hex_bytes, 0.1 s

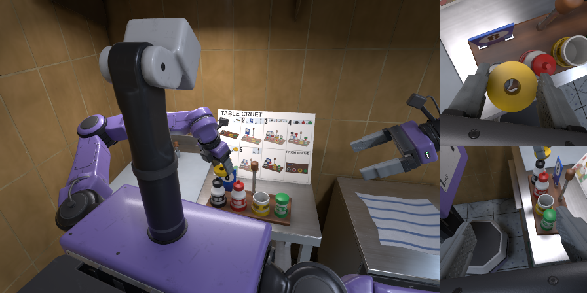R 321 308 476, -81 53 25, 24 -11 97, 94. L -6 465 694, 27 92 28, 71 1 -71, 55. Base. Camera 648, -2 48 87, 100 3 0

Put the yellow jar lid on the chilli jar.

80080080080080080000086B90786D7D680288084D800800800
